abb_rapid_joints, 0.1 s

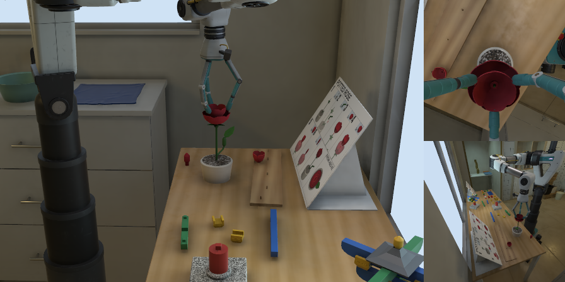R joints 91 19 -106 116 82 -76 -55, 455 49 231, 1 0 -100, -89 46 -1, 55, tips 0 -34 199, 29 18 199, -30 17 199. Torso joints 484. Base. Camera -98 -1296 699, 35 86 -37, 93 -37 -1
MoveAbsJ [90.5,19.3,-106.5,115.8,82.1,-75.7,-55.0], vmax, fine, tool0;
g_MoveTo 55.2;
Set_thumb [0.0,-33.7,199.5];
Set_index [28.7,17.7,199.4];
Set_middle [-30.0,17.1,199.5];
Set_torso [483.5];
Set_base [0.0,0.0,0.0];

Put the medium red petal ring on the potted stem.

MoveAbsJ [89.7,19.1,-107.1,115.6,81.0,-75.2,-54.8], vmax, fine, tool0;
g_MoveTo 40.2;
Set_thumb [0.0,-30.2,199.0];
Set_index [22.3,15.0,198.4];
Set_middle [-24.0,14.1,198.5];
Set_base [0.0,-0.1,0.0];
